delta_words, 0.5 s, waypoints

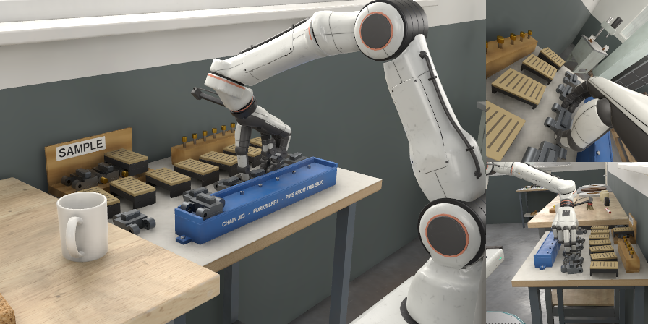R 46 506 1447, 0 100 1, 67 -1 74, 54, tips 22 28 176, 34 103 178, 9 104 178, -14 57 85, -30 57 76. Base. Camera 538, 1 32 95, 100 -2 0

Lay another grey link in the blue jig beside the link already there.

R left 9 up 60 near 31 ccw 12 close 15t502525495i498488497m499488497r499501495l500501497 B500500500
